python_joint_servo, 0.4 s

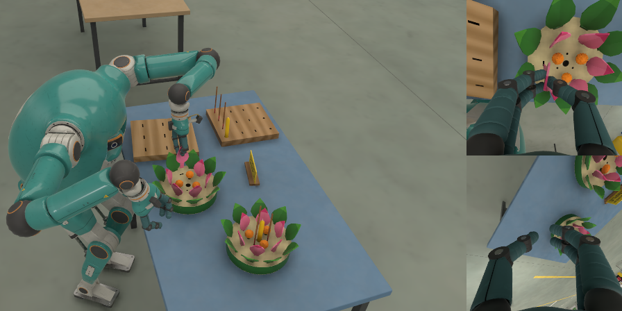R joints 35 97 27 101 111 -97 -46, 462 -403 1011, 27 30 -91, 22 90 37, 17, tips 0 -18 146, 12 16 146, -12 17 146. L joints 123 49 -68 120 -80 91 47, 391 13 909, 6 -6 -100, 61 -79 8, 0, tips 0 10 145, 12 -4 145, -12 -3 146. Torso joints 351. Base. Camera 783 -1255 2024, -12 75 -65, 97 22 8
right.servo_j([0.604, 1.691, 0.472, 1.761, 1.938, -1.694, -0.810])
right.gripper.move(0.017)
right.move_thumb(0.000, -0.018, 0.146)
right.move_index(0.012, 0.016, 0.146)
right.move_middle(-0.012, 0.017, 0.146)
left.servo_j([2.149, 0.855, -1.187, 2.099, -1.397, 1.593, 0.824])
left.gripper.move(0.000)
left.move_thumb(0.000, 0.010, 0.145)
left.move_index(0.012, -0.004, 0.145)
left.move_middle(-0.012, -0.003, 0.146)
torso.move(0.351)
base.move(0.000, 0.000, 0.000)

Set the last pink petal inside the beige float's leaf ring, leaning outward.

right.servo_j([0.604, 1.690, 0.473, 1.761, 1.938, -1.694, -0.810])
right.move_thumb(0.000, -0.017, 0.146)
left.servo_j([2.125, 0.836, -1.210, 2.107, -1.443, 1.571, 0.864])
left.move_thumb(0.000, 0.002, 0.141)
left.move_index(0.012, 0.001, 0.143)
left.move_middle(-0.012, 0.005, 0.142)
